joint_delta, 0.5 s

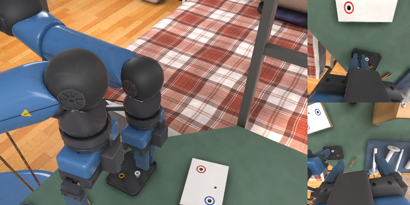R joints -21 17 93 0 -110 21, 504 -50 839, 0 0 -100, 0 -100 0, 94. L joints -13 15 76 0 -92 8, 517 112 730, 0 0 -100, -10 -100 0, 11. Torso joints 658. Camera 708 -318 1313, -28 70 -66, 93 37 0

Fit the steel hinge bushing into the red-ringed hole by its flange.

L539625366500508461489
